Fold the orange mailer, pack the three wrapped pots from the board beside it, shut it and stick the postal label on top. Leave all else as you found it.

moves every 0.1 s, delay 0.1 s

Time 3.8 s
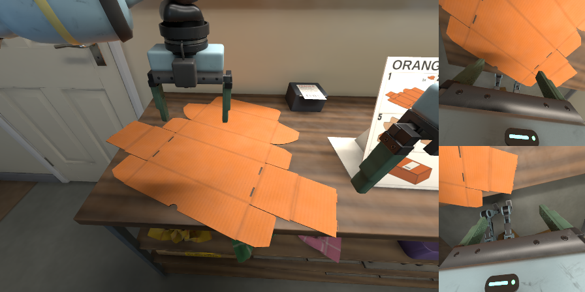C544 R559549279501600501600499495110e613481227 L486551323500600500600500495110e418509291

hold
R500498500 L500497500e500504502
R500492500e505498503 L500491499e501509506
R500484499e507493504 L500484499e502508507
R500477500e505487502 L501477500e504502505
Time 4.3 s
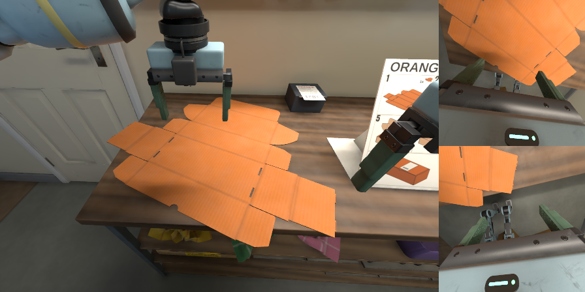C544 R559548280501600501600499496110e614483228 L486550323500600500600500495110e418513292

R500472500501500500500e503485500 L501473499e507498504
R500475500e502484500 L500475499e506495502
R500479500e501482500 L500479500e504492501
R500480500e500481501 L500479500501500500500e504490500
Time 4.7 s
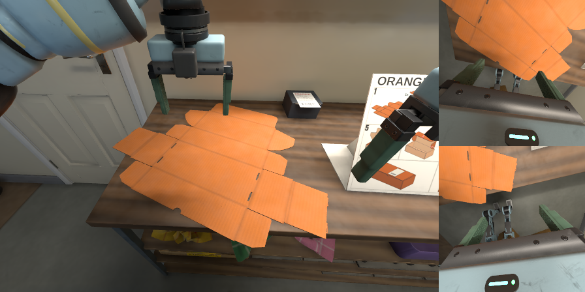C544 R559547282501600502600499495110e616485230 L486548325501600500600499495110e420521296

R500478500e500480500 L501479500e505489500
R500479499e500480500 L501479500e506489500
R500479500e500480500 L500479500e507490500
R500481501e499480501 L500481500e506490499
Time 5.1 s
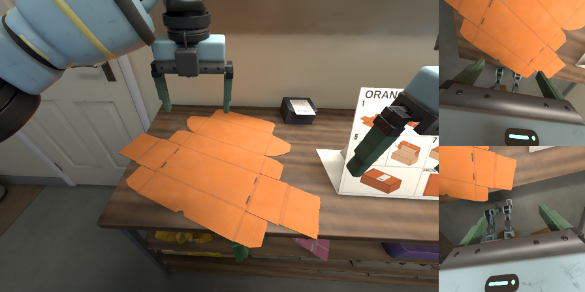C544 R559547285501600502600499496110e616486234 L486549329501600501600499495110e423527300

R500485501499500500500e499480502 L500486500499500500500e503488498
Re500487503 L500495501e501492498
L500501501
hold
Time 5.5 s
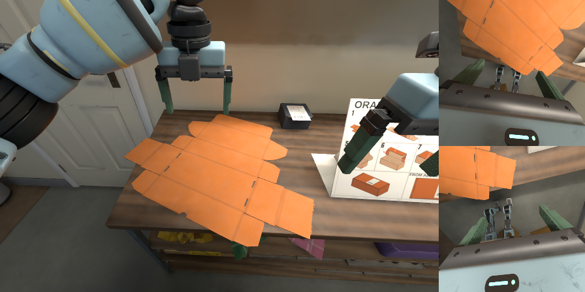C544 R559551288501600501600499496110e616487237 L486553331501600500600499495110e424531302

R500499500500500500500
hold
hold
B500502497
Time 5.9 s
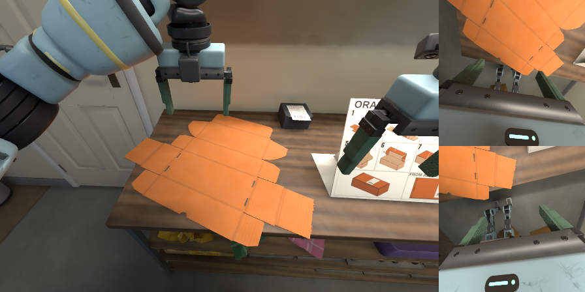C544 R559550288501600500600499496110e616487237 L486553331501600500600499495110e424531301

B499507490
B499515481
B499522473
B498528465
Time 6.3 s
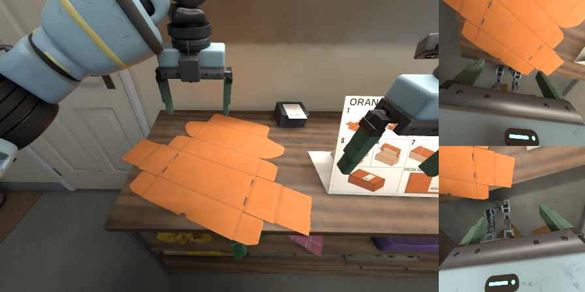C544 R559550288501600501600500496110e615487237 L486552331500600500600500495110e423531302

B498531460
B498533457
B498534457
B498532459
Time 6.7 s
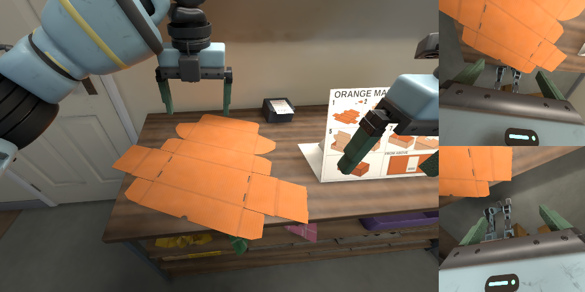C544 R559550288501600501600499496110e616487237 L486552331500600500600500495110e424531302

B499529463
B499524470
B499517478
B499510487
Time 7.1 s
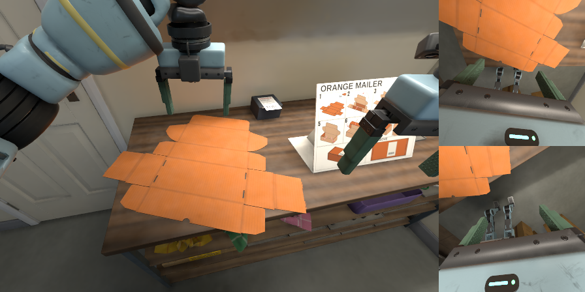C544 R559550288501600501600499496110e617487238 L486552331501600500600499495110e425531301

hold
hold
hold
hold
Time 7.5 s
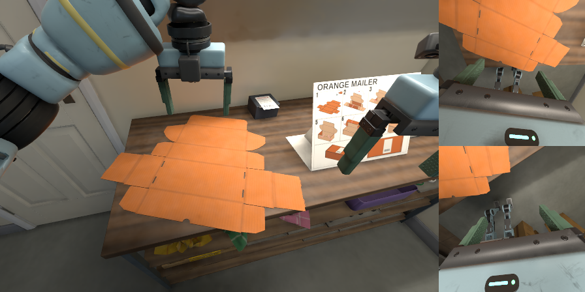C544 R559550288501600501600499496110e616487237 L486552331501600500600499495110e424531301

hold
hold
hold
R500500500500502501500
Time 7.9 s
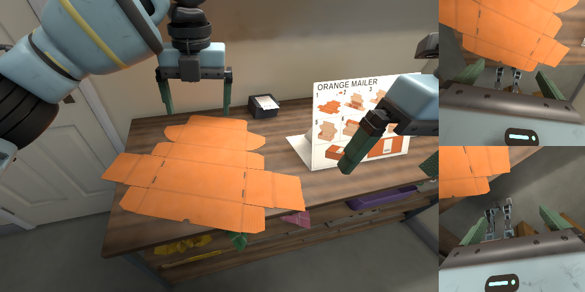C544 R559550288501600501600499496110e616487237 L486552331501600500600499495110e424531301

R499500499500504502500
R498499499500506504500
R498498499500509505500e503500493
R497498499500512506500
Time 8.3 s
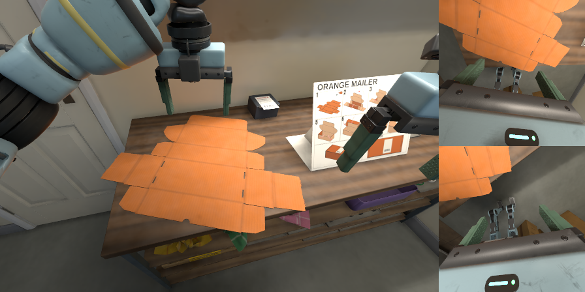C544 R559550288497600501599504489110e617488236 L486552331501600500600499495110e424531301

R496497499499513508500e504500490
R495496499499515510500e505502489
R494495499499518511500e507503487
R494494499498521512500e507503486
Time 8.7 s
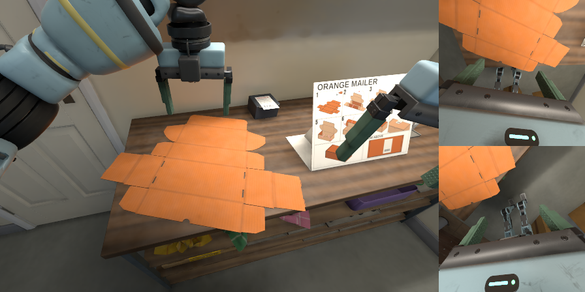C544 R557549287484599502593516468110e618488232 L486552331501600500600499495110e424531301

R493492501497523514500e508504485
R492490502496524516500e509505484
R492489503495526517500e510507483
R492486504494528519500e510508482
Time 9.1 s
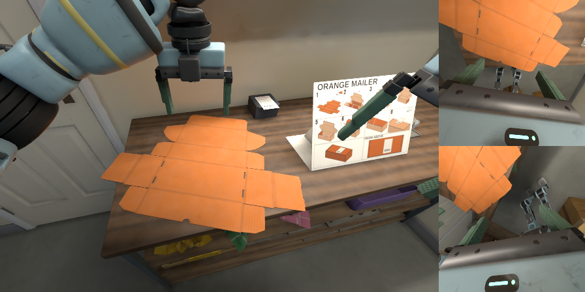C544 R553545288464593506571532438110e622490226 L486552331501600500600499495110e424531301

R493484505493529521500e511509481
R494481507491530523500e511510481
R495479508489530525500e511512482
R497476510487531528500e512515482
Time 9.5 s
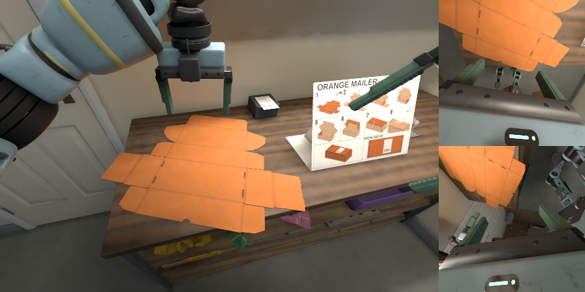C544 R550538290441579517526538411110e626493218 L486552331501600500600499495110e424531301

R499473512485532530500e512516482
R502471513483531532500e511517483
R506470514482529533500e511519484
R510469516479529536500
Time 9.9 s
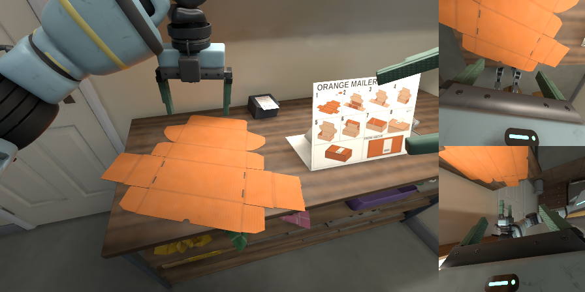C544 R551524296421549536463509408110e632502209 L486553331501600500600499495110e424531302

R513470517477527538500
R517471518475525541500
R521473518474523542500e511525491
R525476519473521544500
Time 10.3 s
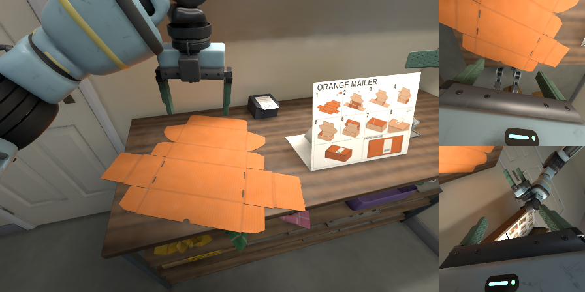C544 R556513302418520553444457430110e635508205 L486553331501600500600499495110e424531301

R528481519472518545500
R529486519471516547500e508526497
R530491519470514548500e508528501
R529497520470511549500
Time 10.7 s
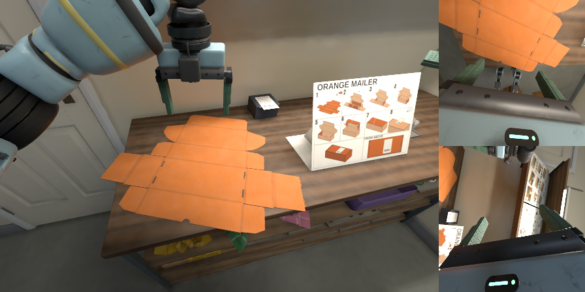C544 R570505311432491573488403477110e639522202 L486552331501600500600499495110e424531301

R528504520470510549500
R526512521469509549500
R522519522468507549500
R518528524467507550500
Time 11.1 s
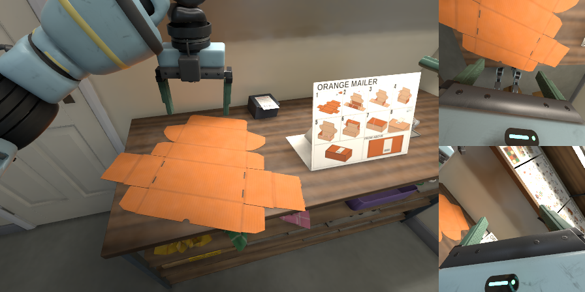C544 R580507319449484585549414514110e641530204 L486552331501600500600499495110e424531301

R512538525465508550500
R503547525464508546500
R494555522463508540500
R486558517464507531500
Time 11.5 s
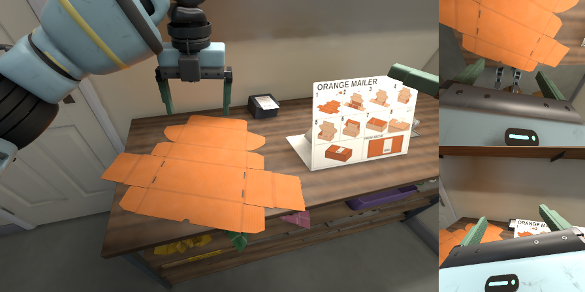C544 R583528331466505594593490534110e643542216 L486552331501600500600499495110e424531301

R479558510465506524500e497516535
R474557504466505517500e495511535
R471554497468504511500e493508535
R469553491468503507500e491507536
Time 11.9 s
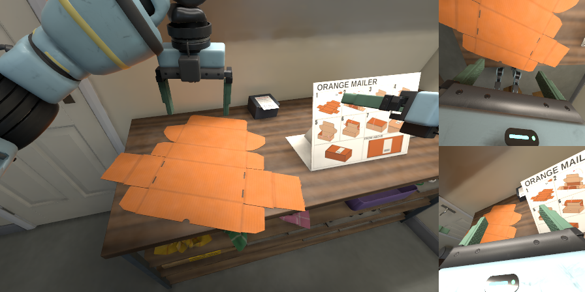C544 R573552334466541585592532521110e641548231 L486553331500600500600500495110e424531301

R470548486470502503500e491506533
R472543481472501500500e489505532
R474539477473500498500e488504531
R477534475475499496500e487502530
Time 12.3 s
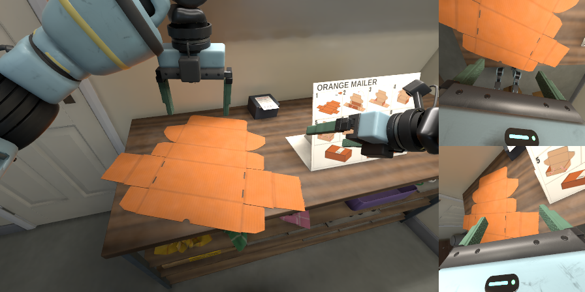C544 R561572326467572561592540503110e637550245 L486553331501600500600499495110e424531302

R480529473477498493500e487500528
R484524472479498492500e486498526
R488520472481498491500e487496523
R491518473482498491500
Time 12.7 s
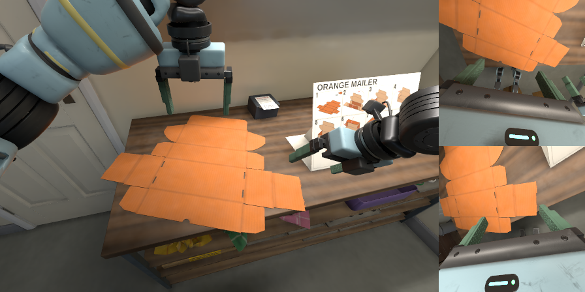C544 R554583315474590534596529494110e632550256 L486553331501600500600499495110e424531301

R494513475484498490500
R496510478486498490500
R498507480488498491500
R499505483490498492500e490495513
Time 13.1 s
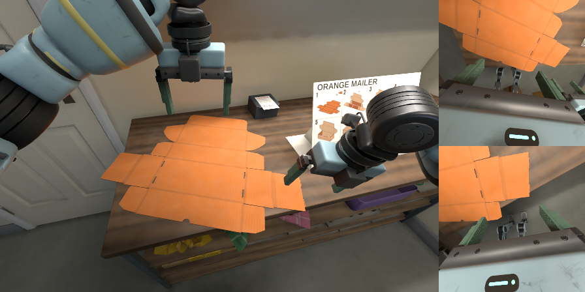C544 R552587306486598516598516492110e628549262 L486552331501600500600499495110e424531301

R500503485491498492500e491494512
R501502487493498493500e491495510
R501502489495498494500
R501501492496499496500
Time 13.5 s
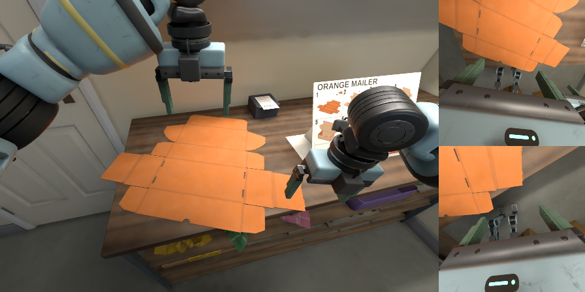C544 R552589300496600504600504494110e624547267 L486552331501600500600499495110e424531301

R501501495497499497500
R501500498498500498500
R500500499
hold
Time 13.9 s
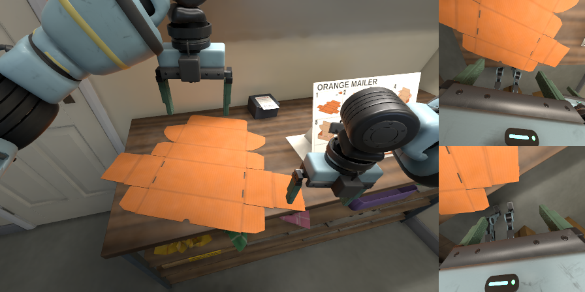C544 R552589298500600500600500494110e622547269 L486553331501600500600499495110e424531301

hold
R487504495501500500487 L500510506500510500500e499498500
R472508490502501500465 L500520513500520500500e495494498
R458512485502503500500 L499528519500526500500e496492498
R450514483502504499461 L498530521500529500496e499494499
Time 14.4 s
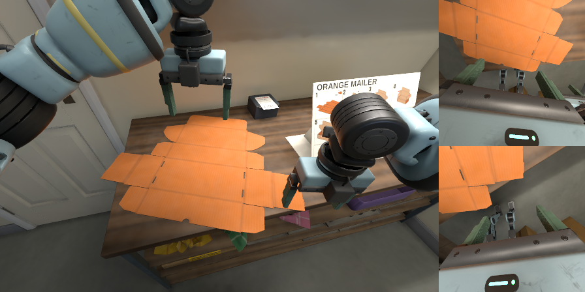C544 R546591296500600501600500494091e619548273 L486557334500600500598500481110e423530301

R446516481502503499500 L499532522500531500500e503503501
R445516481503503500468 L499532522501532500500
R446515481503504500500 L500531521501532500500
R446516480503504500471 L500533520500532500500
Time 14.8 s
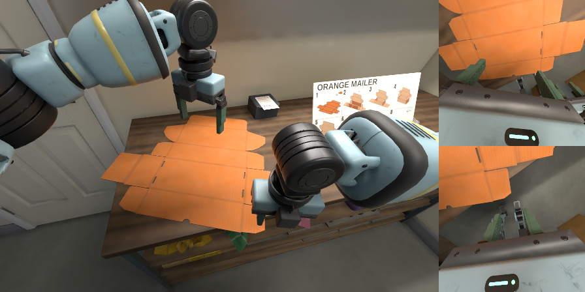C544 R524597288501600504599499488039e600551286 L486570343500600500580500440106e424531301

R447515480503503500500e441508519 L500531521500532500500
R449515481503503501483e442507513 L500532521500532500494
R460511486502503501500 L500532521501531500500
R472508489501502501500 L500532521501532500500
